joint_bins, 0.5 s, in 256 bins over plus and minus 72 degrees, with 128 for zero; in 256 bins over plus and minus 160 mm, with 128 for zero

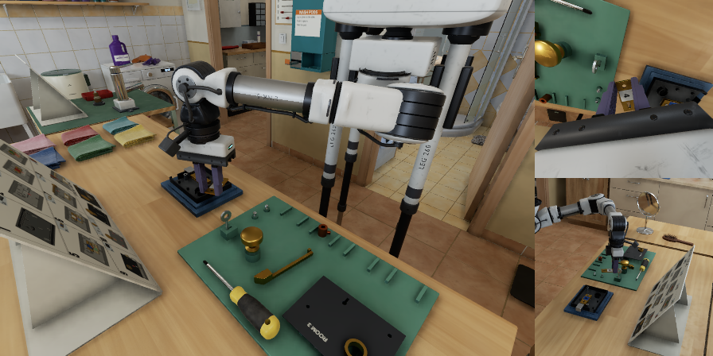R joints -25 105 84 96 75 95 -88, 714 -214 108, 0 0 -100, 27 -96 0, 26. Torso joints 598. Base. Camera 1050 165 435, -70 -48 -52, -56 83 -1

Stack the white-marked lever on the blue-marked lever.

144 136 134 132 121 120 51 0 128 128 128 128
